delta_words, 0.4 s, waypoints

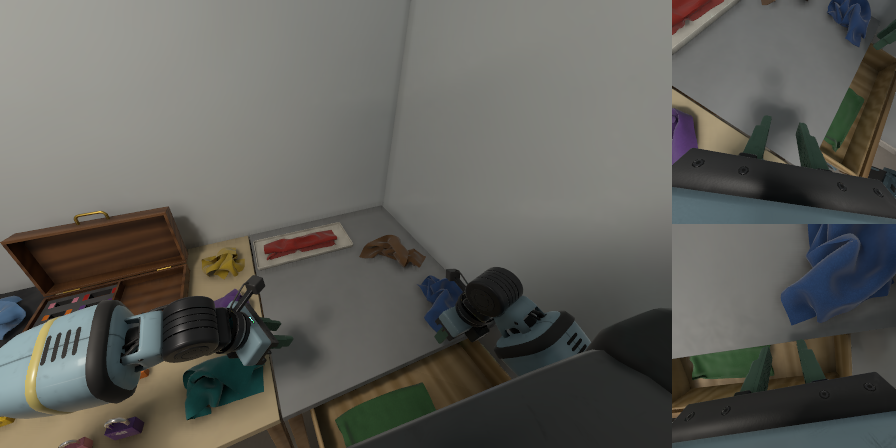R 269 578 322, -9 98 15, 91 1 42, 36. L -118 505 283, 44 80 41, 68 0 -73, 36. Base. Head -17 37. Camera 1457, 0 60 80, 100 0 0

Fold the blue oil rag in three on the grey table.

R right 7 down 4 away 31 tipaway 1 ccw 1 tipleft 1 L left 59 up 39 away 65 tipaway 18 cw 20 tipright 6 B500500500
